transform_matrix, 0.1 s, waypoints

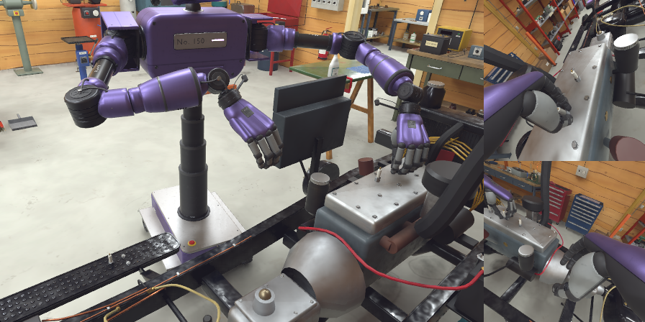R 713 34 1019, -6 30 -95, 96 28 3, 66, tips 26 36 218, 37 128 220, 7 128 219, -22 129 212, -48 132 191. L 857 643 898, -2 1 -100, -82 57 2, 12, tips 26 -62 217, 37 -99 219, 7 -101 219, -22 -96 213, -48 -100 191. Camera 1799 -674 1677, -77 43 -47, 46 88 5
right matrix: -0.271 0.961 -0.058 0.713 0.912 0.276 0.305 0.034 0.309 0.030 -0.951 1.019; gripper: 0.066; thumb: 0.026 0.036 0.218; index: 0.037 0.128 0.220; middle: 0.007 0.128 0.219; ring: -0.022 0.129 0.212; little: -0.048 0.132 0.191
left matrix: -0.567 -0.824 -0.016 0.857 -0.824 0.567 0.006 0.643 0.005 0.016 -1.000 0.898; gripper: 0.012; thumb: 0.026 -0.062 0.217; index: 0.037 -0.099 0.219; middle: 0.007 -0.101 0.219; ring: -0.022 -0.096 0.213; little: -0.048 -0.100 0.191

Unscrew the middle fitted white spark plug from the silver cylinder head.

right matrix: -0.275 0.960 -0.056 0.713 0.912 0.279 0.301 0.034 0.305 0.032 -0.952 1.019; thumb: 0.026 0.035 0.218; index: 0.036 0.127 0.220; middle: 0.007 0.128 0.220
left matrix: -0.479 -0.878 0.001 0.858 -0.878 0.479 0.002 0.642 -0.002 0.000 -1.000 0.901; gripper: 0.000; thumb: 0.029 -0.083 0.210; index: 0.036 -0.087 0.216; middle: 0.007 -0.096 0.217; ring: -0.022 -0.095 0.213; little: -0.048 -0.099 0.191
